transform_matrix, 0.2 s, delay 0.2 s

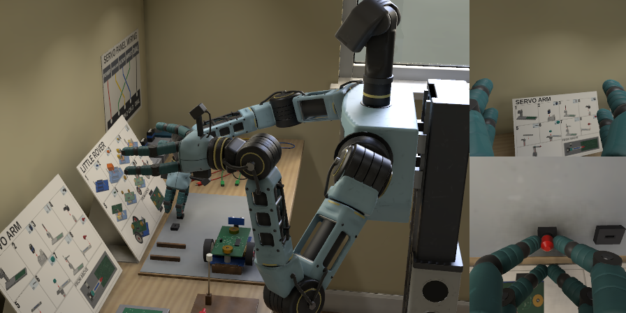R 604 -278 37, 17 0 -99, -2 100 0, 10, tips 19 -13 131, 19 13 131, -19 6 132, -19 -7 131. L 471 372 485, 98 -19 -7, -19 -98 3, 112, tips 19 66 131, 19 -66 131, -19 -66 131, -19 66 131. Base. Camera 82 1598 980, 17 -91 -37, -98 -18 0
right matrix: -0.985 -0.024 0.169 0.604 -0.024 1.000 0.004 -0.278 -0.169 0.000 -0.986 0.037; gripper: 0.010; thumb: 0.019 -0.013 0.131; index: 0.019 0.013 0.131; middle: -0.019 0.006 0.132; ring: -0.019 -0.007 0.131
left matrix: 0.076 -0.192 0.978 0.471 0.017 -0.981 -0.194 0.372 0.997 0.032 -0.072 0.485; gripper: 0.112; thumb: 0.019 0.066 0.131; index: 0.019 -0.066 0.131; middle: -0.019 -0.066 0.131; ring: -0.019 0.066 0.131
base: 0.000 0.000 0.000

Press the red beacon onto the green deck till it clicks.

right gripper: 0.000; thumb: 0.019 0.015 0.115; index: 0.019 -0.029 0.101; middle: -0.019 -0.031 0.100; ring: -0.019 0.031 0.100
left matrix: 0.075 -0.192 0.979 0.471 0.017 -0.981 -0.194 0.372 0.997 0.031 -0.071 0.485
